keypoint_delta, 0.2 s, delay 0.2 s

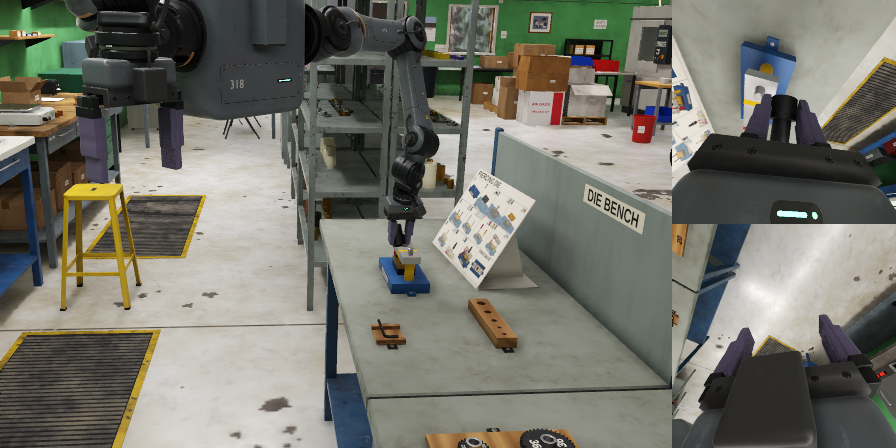R -233 169 773, 0 100 0, -61 0 -79, 94. L 190 571 1741, -4 98 22, -98 0 -19, 36. Base. Camera 730, 1 29 96, 100 -3 0

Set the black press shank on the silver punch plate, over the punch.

L509494517540479568471478549 B500500500
